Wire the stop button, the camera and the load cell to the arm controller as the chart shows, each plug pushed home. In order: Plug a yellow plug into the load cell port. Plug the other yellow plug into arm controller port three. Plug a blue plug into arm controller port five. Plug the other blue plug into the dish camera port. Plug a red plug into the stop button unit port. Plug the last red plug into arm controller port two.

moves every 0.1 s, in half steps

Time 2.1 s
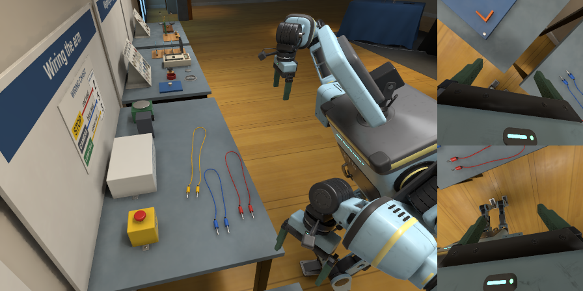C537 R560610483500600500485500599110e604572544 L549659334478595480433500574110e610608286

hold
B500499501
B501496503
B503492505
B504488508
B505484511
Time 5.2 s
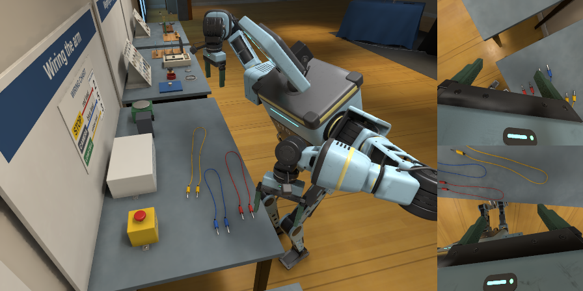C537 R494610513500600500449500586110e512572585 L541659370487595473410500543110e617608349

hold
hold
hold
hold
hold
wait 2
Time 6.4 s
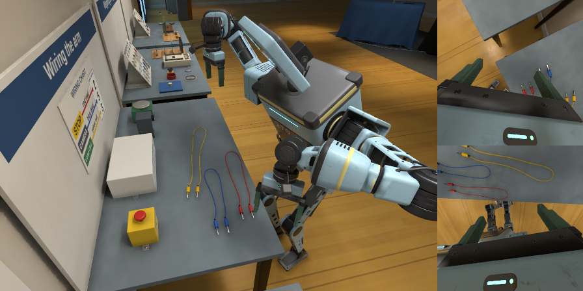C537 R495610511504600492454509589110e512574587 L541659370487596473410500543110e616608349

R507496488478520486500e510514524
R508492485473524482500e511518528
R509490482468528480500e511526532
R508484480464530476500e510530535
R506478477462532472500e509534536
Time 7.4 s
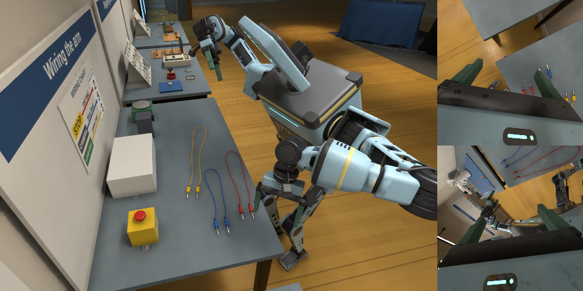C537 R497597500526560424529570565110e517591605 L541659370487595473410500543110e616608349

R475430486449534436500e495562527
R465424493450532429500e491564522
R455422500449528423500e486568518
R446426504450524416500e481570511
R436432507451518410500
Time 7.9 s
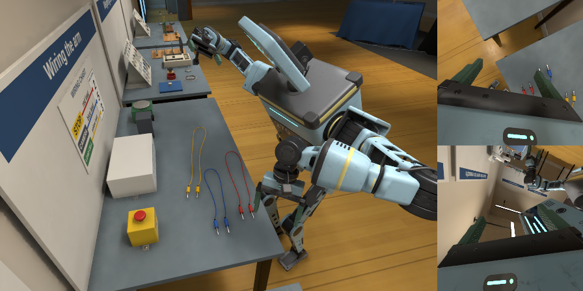C537 R487577498522500403586548520110e514609610 L541659370487595473410500543110e616608349

R428442507454512407500
R419458504458506400500e464566491
R414474498461500397500e458562483
R412490485464494395500e451562473
R413510469472490393500e449552465 Le501496502
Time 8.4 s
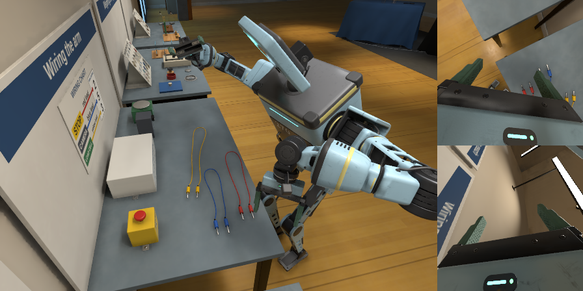C537 R466567498496455411592463514110e504626607 L541659370487595473410500543110e616608349

R423530451479484394500e449540460
R433546431483480388500
R448562412491478391500
R469576401501480397500e445516442
R492584397509482404500e448506439
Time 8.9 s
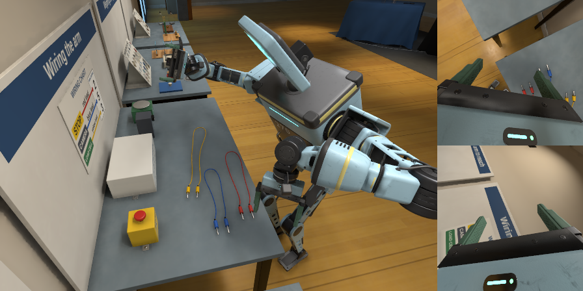C537 R451580478470464412518407532110e490633593 L541659370487595473410500543110e616607349

R510590402519484415500e456490442
R518578422525490432500e468476458
R518572446530496447500e478468469
R516560470532502462500e487458478
R515554486534504470500e493458486 Le500500500
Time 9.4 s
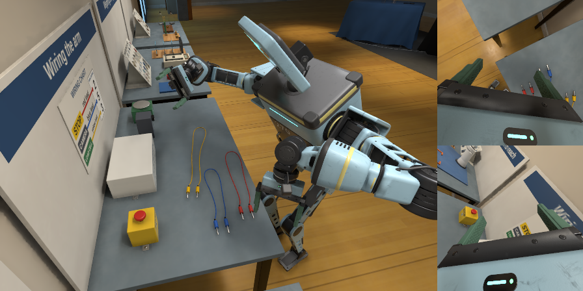C537 R454599459467502406462408512110e481627582 L541659370487595473410500543110e616607349

R515562490539504465500e490460480 Le502502499
R513584480542506455500e482462464 Le498502501
R513598467542508444500e474468442 Le498500501
R515604457540512440500e469480428
R517600458537516444500e470486421
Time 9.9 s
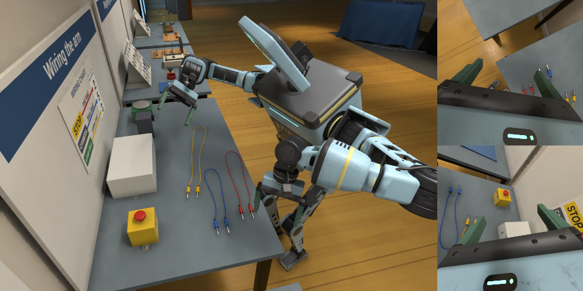C537 R458623452474552419424437483110e476618571 L541659370487595473410500543110e616608349

R520590463534518452500
R523580471532518460500
R528574475532516464500
R528566480531516467500
R528558484529516472500
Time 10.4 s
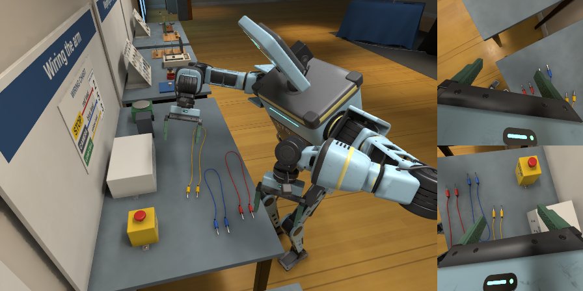C537 R464642444487579440406472483110e471617552 L541659370487595473410500543110e616607349

R528550489527516478500
R527542491524514481500
R524536495523512484500
R521530497520510486500
R519524497515508490500
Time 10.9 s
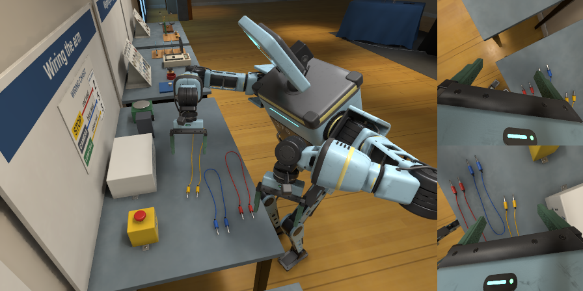C537 R471655442498593463400495493110e470617540 L541659370487595473410500543110e616607349

R515518499513506494500
R511512499511504495500
R506508499507504496500
hold
hold
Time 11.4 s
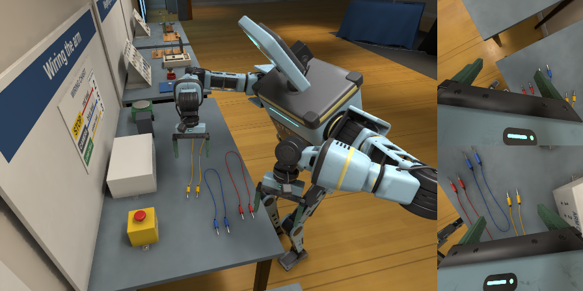C537 R474659442501596471400500497110e470617535 L541659370487595473410500543110e616607349

R500500500
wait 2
R497508499499500498460
R494522496497500499460
R488546493494498501460
R483566488491498500460e496536506
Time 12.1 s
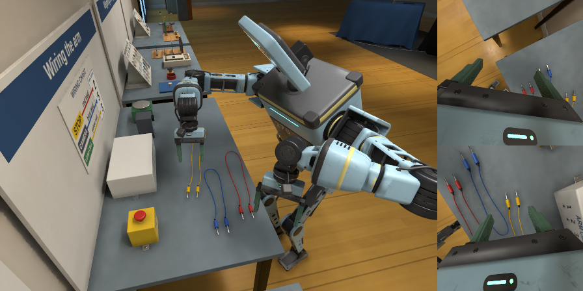C537 R472666440501595468400500496067e470620536 L541659370487595473410500543110e616607349

R480578486488498499460e497540508
R479580484488500499471
R482574486488500499500
R486562489491498500500
R488538493
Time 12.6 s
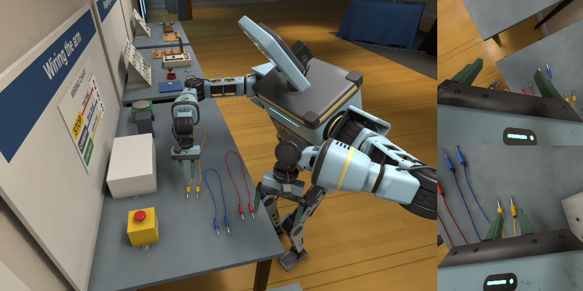C537 R467683437503591460400501495031e469632537 L541659370487595473410500543110e616607349

R494520496497500499500
R499508498
hold
hold
R499512498499500503500
R498526496
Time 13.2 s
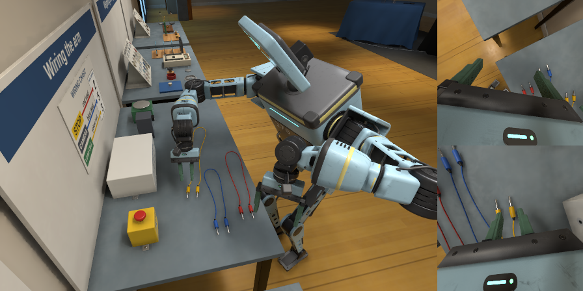C537 R466686436502591458400500495031e469634537 L541659370487595473410500543110e616607349

R501540497
R501546497
R499548498e502516495
R499542498501502502500
R500528500
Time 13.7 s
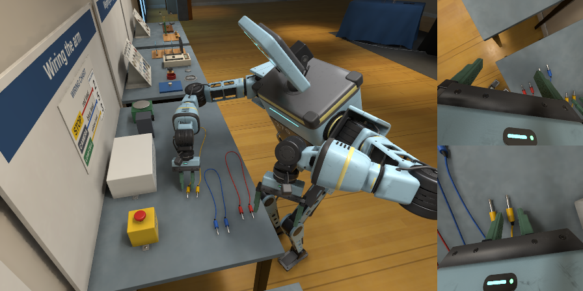C537 R466698435501591458400499495031e470639536 L541659370487595473410500543110e616607349

R501520502
hold
hold
R500500500500500500469
hold
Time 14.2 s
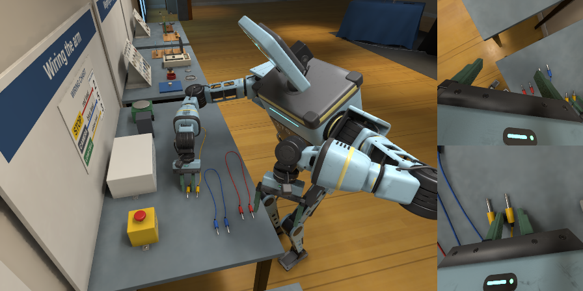C537 R466700436501591458400499496031e470640536 L541659370487595473410500543110e616607349

hold
hold
hold
hold
R498486501
R498470505500502500500
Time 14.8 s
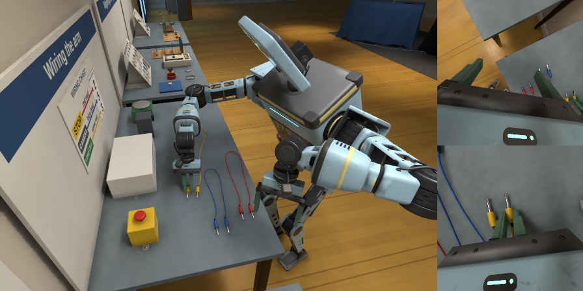C537 R466700436501591458400499496014e470640536 L541659370487595473410500543110e616607349

R493446526500508500500
R488430553500514500500
R480432581500520500500
R476446601499524498500e509466600
R472462612501528497500
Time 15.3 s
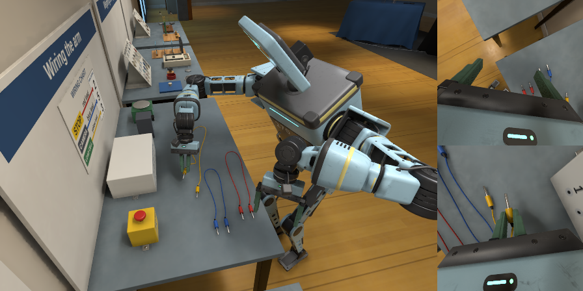C537 R462684452495591458401499510014e470632553 L541659370487596473410500543110e616607349

R472472616502528499500
R471482619502528499500
R472488621502528499500
R472492621502528499500e549490601
R471496619502528499500
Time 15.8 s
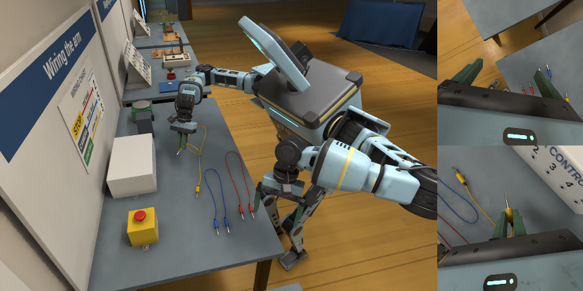C537 R454679484485591461407500536014e481629581 L541659370487596473410500543110e616608349

R471498619500530500500
R472502621500530500500
R472502621502528499500
R472504621502528499500
R472506621502528499500
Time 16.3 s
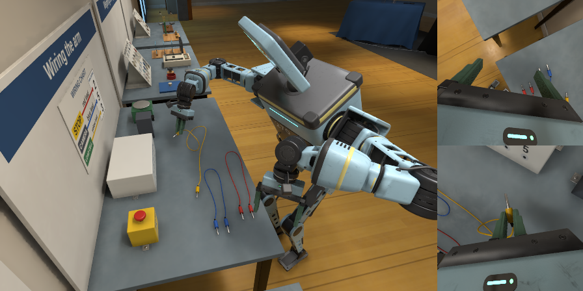C537 R446679516476591467419500559014e498629602 L541659370487595473410500543110e616608349

R471506619500528500500
R470506620500528500500
R470508620502530499500
R470508620502530499500e550502529 Le500498500
R467510619500528500500
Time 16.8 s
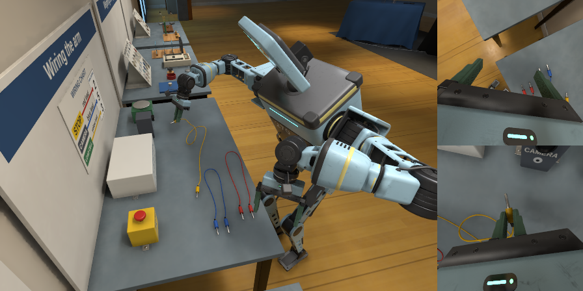C537 R438681548468592475438500578014e514628613 L541659370487596473410500543110e616608349

R464512618500528500500
R462514619502528499500
R459514616502528499500
R456518615500530500500
R451522609500528500500
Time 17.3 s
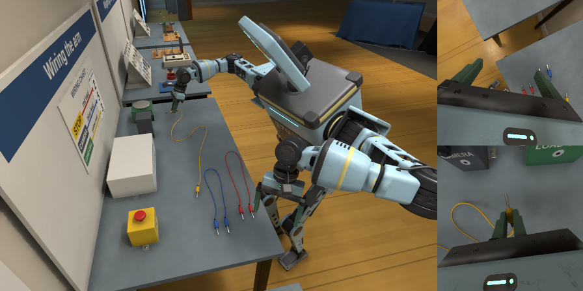C537 R427685579464592484461501592014e520627616 L541659370487595473410500543110e616607349

R444526599503526501500
R441530576503520501500
R446532549501514502500
R460524524500508500500
R474514506
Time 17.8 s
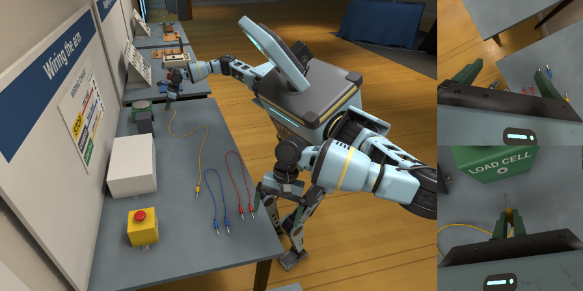C537 R414692597462592490476501597014e511628611 L541659370487595473410500543110e616607349

R488506499
hold
R499500498501502502500
hold
R499500498500500500500
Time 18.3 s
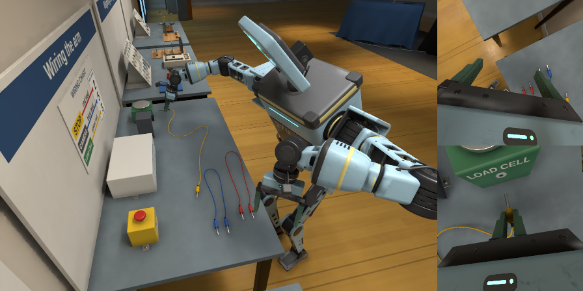C537 R411694597461592491477500597014e509629610 L541659370487595473410500543110e616607349

hold
hold
R504496498
R506492495
R506492495
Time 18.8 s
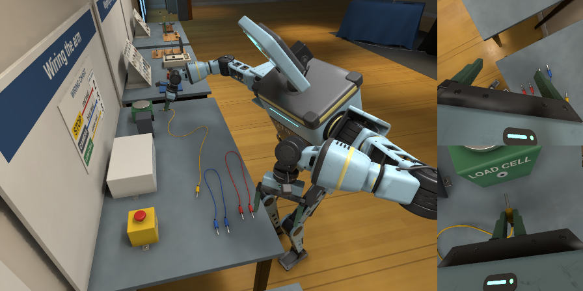C537 R412693596461592490477500597014e510629611 L541659370487595473410500543110e616607349

R505494496
R503496496
hold
hold
hold
R495500503
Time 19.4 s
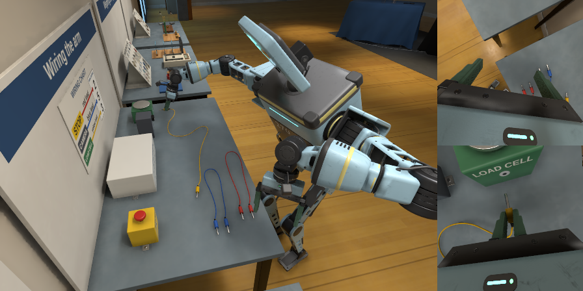C537 R413692596461592490477500597014e510628611 L541659370487595473410500543110e616607349

R487500504
R479498503
R474498502
R471498496501500502500
R471500496
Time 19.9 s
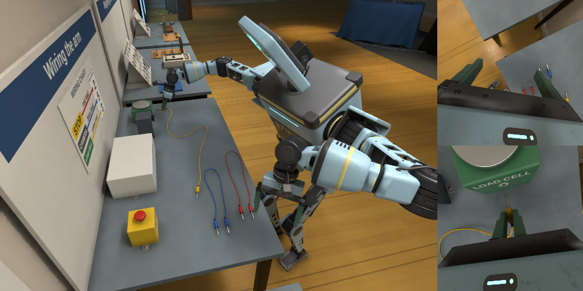C537 R407692596461592490477500597014e505629608 L541659370487595473410500543110e616607349

R475500494
R479500494
R482500495
R482500495
R482500495
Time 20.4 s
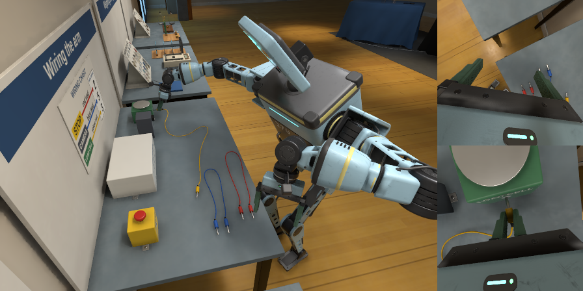C537 R401692595461592491477500597014e500630604 L541659370487595473410500543110e616607349

R482500495
R478500495
R478500495
R475500494
R470500493
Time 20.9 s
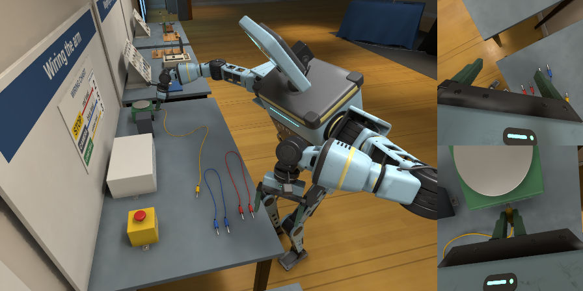C537 R399691594463592491476500597014e496631600 L541659370487595473410500543110e616607349

R464500491e476496478
R470500493
hold
hold
R482500495
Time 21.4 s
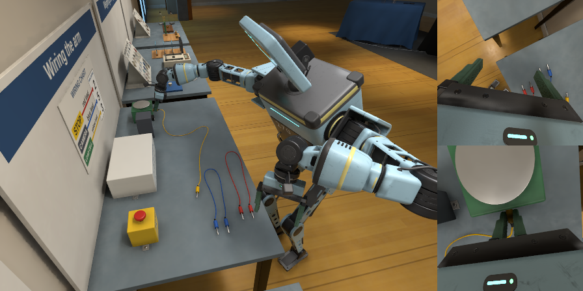C537 R396692594464593491476500597014e493630597 L541659370487595473410500543110e616607349

R490500498
R495500498
R497500499
hold
R496498497
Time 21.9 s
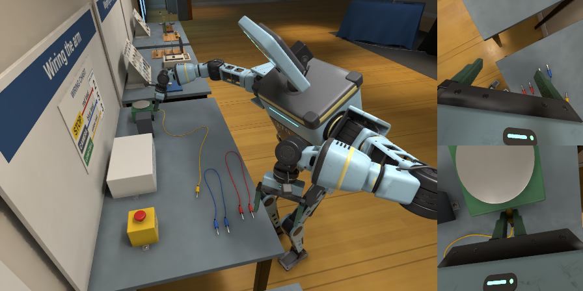C537 R396692594462592491476500597014e495630599 L541659370487595473410500543110e616607349

hold
hold
R502498499
R504498500
hold
hold
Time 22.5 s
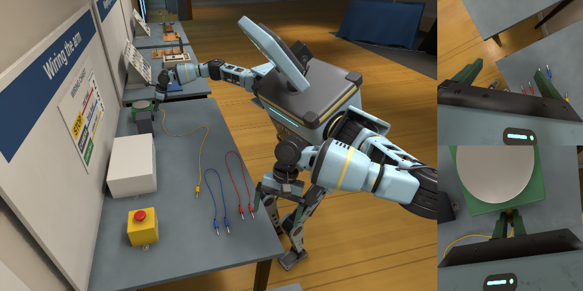C537 R396692594461592491477499597014e495630600 L541659370487595473410500543110e616607349

R504498500500500500517
R502498499
hold
R501498502
R506490504
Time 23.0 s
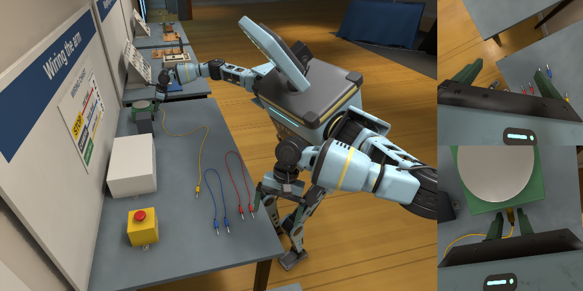C537 R397691594461592491477499597031e496630600 L541659370487595473410500543110e616607349

R514476506500504500500
R530458516500520500500
R545446529500538500500
R552452539500552500500
R552466543500562500500
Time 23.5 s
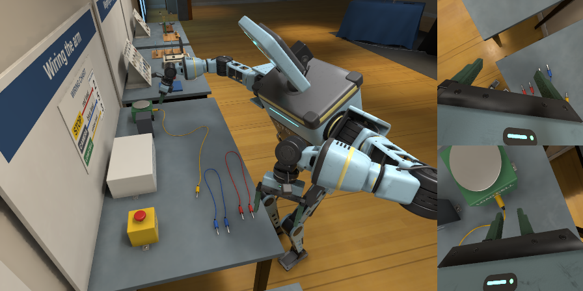C537 R407680601460591503507500600031e506628608 L541659370487595473410500543110e616607349

R551478544500566500500
R551482544500566500500
R554488547502568499500
R554492547502568499500e525504514
R554494547500566500500e522506514
